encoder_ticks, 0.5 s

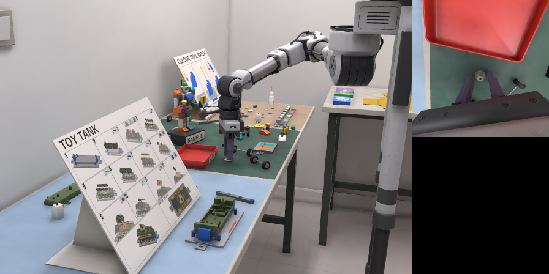R joints 69 95 -108 128 -98 73 30, 604 -46 25, 0 0 -100, 49 -87 0, 32. Torso joints 657. Base. Camera 167 1378 520, 33 -90 -28, -94 -34 1
2836,3125,823,3509,937,2881,2392,32,657,0,0,2048

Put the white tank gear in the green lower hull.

2834,3121,814,3507,928,2877,2394,10,657,0,0,2048
